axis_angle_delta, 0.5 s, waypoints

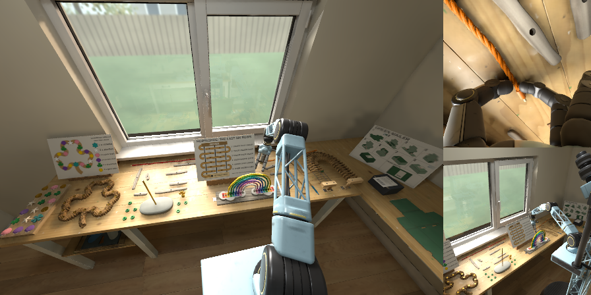R 825 -313 5, -11 8 -99, -80 58 13, 10, tips 0 -19 157, 30 125 157, 0 14 160, -30 125 157. Base. Camera 23 187 906, 75 -14 -65, -19 -98 0

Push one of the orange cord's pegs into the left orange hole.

position: 0.0 0.1 -0.2; rotation: 0.47 0.88 0.05 0.3; gripper: 0.5; thumb: 0.0 0.7 0.1; index: 0.0 0.0 0.0; middle: 0.0 0.2 0.0; ring: 0.0 -0.1 0.1
base: 0.0 0.0 0.1
